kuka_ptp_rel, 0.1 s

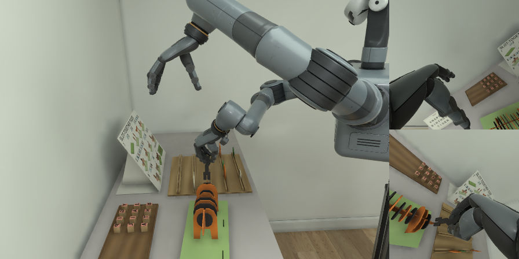R joints 77 12 -77 89 41 -101 80, 537 122 220, -3 -32 -95, 100 4 -4, 7, tips 16 34 123, 25 60 125, 6 54 124, -13 52 121. L joints 99 96 -66 95 -95 91 -135, 539 333 532, 0 0 -100, -91 -42 0, 96, tips 17 13 122, 29 -106 123, 6 -107 125, -18 -107 121. Torso joints 770. Base. Camera 154 1051 701, 40 -85 -34, -91 -41 -4

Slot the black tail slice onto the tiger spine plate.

R: PTP_REL {A1 0.18, A2 0.02, A3 -0.09, A4 -0.14, A5 0.47, A6 0.12, A7 0.27}
R: GRIP(4.0)
L: PTP_REL {A1 0.06, A2 -0.04, A3 0.02, A4 -0.06, A5 0.00, A6 0.08, A7 -0.03}
